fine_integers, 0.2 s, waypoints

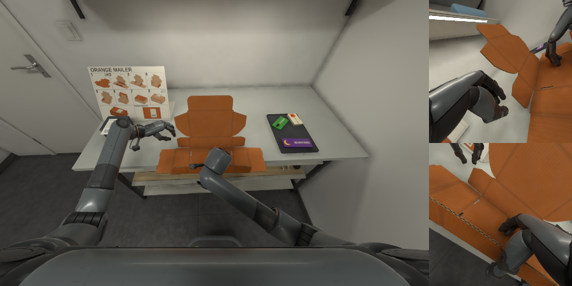R 454 3 842, -8 0 -100, 100 0 -8, 80, tips 17 -1 123, 28 96 124, 6 96 123, -16 86 121. L 610 226 880, 21 -43 -88, -56 69 -47, 14, tips 17 -31 124, 25 -62 125, 6 -61 125, -14 -63 121. Base. Head 0 52. Camera 123 -1 1444, 62 0 -79, 0 -100 0
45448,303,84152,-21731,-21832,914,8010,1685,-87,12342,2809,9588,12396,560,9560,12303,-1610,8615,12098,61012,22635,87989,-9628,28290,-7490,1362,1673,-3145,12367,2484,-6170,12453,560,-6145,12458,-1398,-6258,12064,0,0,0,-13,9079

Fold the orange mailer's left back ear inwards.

44912,309,82880,-21354,-21654,1493,6472,1689,-82,12347,2781,9211,12454,560,9032,12488,-1635,8592,12098,61122,22664,87926,-9630,28304,-7491,1410,1684,-3144,12373,2488,-6121,12468,560,-6146,12466,-1433,-6248,12067,2,1,-1,-19,9069
